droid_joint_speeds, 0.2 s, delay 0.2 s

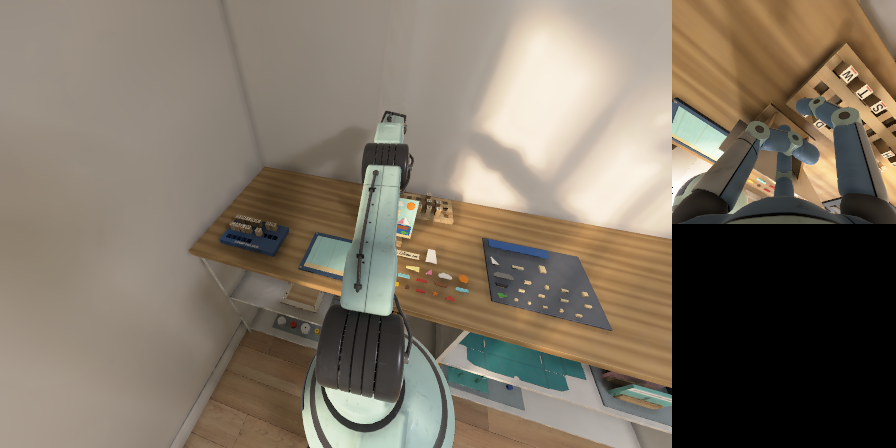R joints 86 69 35 12 78 79, 71 -693 117, 12 6 -99, -97 -20 -13, 35, tips 0 28 102, 21 12 147, -21 12 147. Torso joints 314. Base. Head -73 46. Camera -8 133 728, 20 -67 -72, -96 -28 0

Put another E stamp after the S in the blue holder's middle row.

[0.04, 0.08, -0.17, -0.03, 0.13, 0.09, 0.75, 0.000, 0.000, 0.000, 0.000, 0.000, 0.000, 0.000, 0.000, 0.000, 0.000, 0.000, 0.000, 0.00, 0.00, 0.00]
